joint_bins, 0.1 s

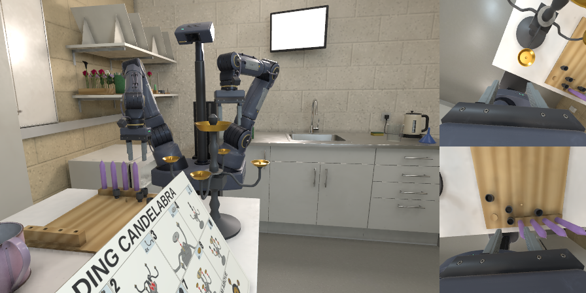R joints -30 9 -14 114 -20 62 26, 368 -170 1083, 3 0 -100, 1 -100 0, 47. L joints -33 -7 -6 104 -22 88 47, 324 197 1220, 9 2 -100, 33 -94 1, 60. Torso joints 573. Base. Camera 1299 324 1330, -97 -16 -20, -17 99 -1

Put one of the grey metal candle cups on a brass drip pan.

131 140 127 127 129 119 127 108 126 123 128 128 129 131 111 139 128 128 128 128
